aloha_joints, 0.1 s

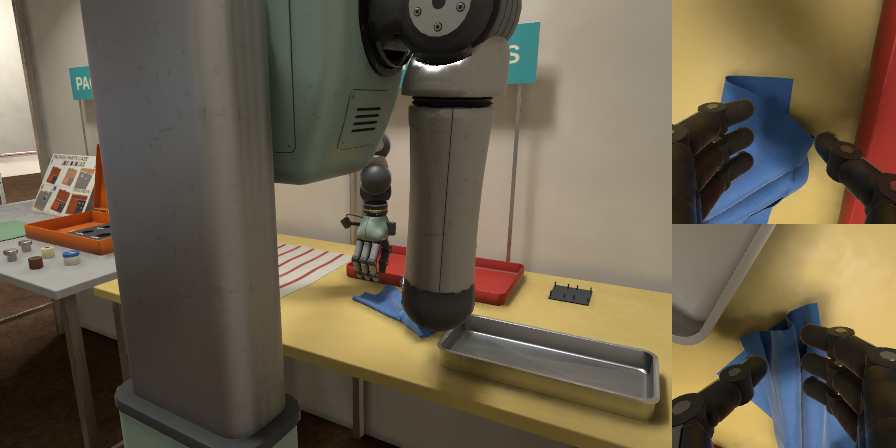R joints 2 -3 -22 103 -8 -106 -102, 440 -67 865, 0 -1 -100, -66 75 -1, 25, tips 0 -22 145, 23 21 147, 0 21 146, -23 21 146. L joints 76 21 -103 75 -69 -8 -39, 555 124 869, 0 0 -100, 100 -5 0, 46, tips 0 33 145, 23 -31 147, 0 -31 147, -23 -31 147. Torso joints 861. Base. Camera -464 -425 1281, 81 53 -24, 54 -84 -2
[1.320, 0.364, -1.802, 1.305, -1.200, -0.146, -0.681, 0.36, 0.000, 0.033, 0.145, 0.023, -0.031, 0.147, 0.000, -0.031, 0.147, -0.023, -0.031, 0.147, 0.038, -0.047, -0.383, 1.795, -0.137, -1.846, -1.780, 0.20, 0.000, -0.022, 0.145, 0.023, 0.021, 0.147, 0.000, 0.021, 0.146, -0.023, 0.021, 0.146, 0.861, 0.000, 0.000, 0.000]

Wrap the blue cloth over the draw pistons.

[1.320, 0.364, -1.800, 1.299, -1.202, -0.145, -0.675, 0.36, 0.000, 0.033, 0.145, 0.023, -0.031, 0.147, 0.000, -0.031, 0.147, -0.023, -0.031, 0.147, 0.036, -0.048, -0.387, 1.796, -0.130, -1.845, -1.763, 0.21, 0.000, -0.022, 0.145, 0.023, 0.021, 0.147, 0.000, 0.021, 0.146, -0.023, 0.021, 0.146, 0.861, 0.000, 0.000, 0.000]
